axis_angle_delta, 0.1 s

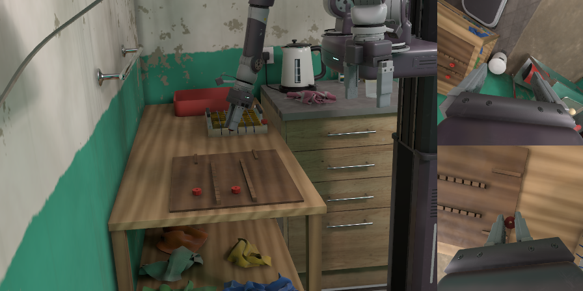R 440 -177 107, 37 14 -92, 37 -93 0, 23. L 186 434 317, -1 0 -100, -35 94 0, 94. Base. Camera 560 1507 571, -4 -95 -30, -100 6 -6

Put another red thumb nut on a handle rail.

right position: 1.2 -4.1 0.9; rotation: -0.02 0.01 -1.00 3.5; gripper: 1.5
left position: 0.0 0.0 0.0
base: 0.0 0.0 0.0
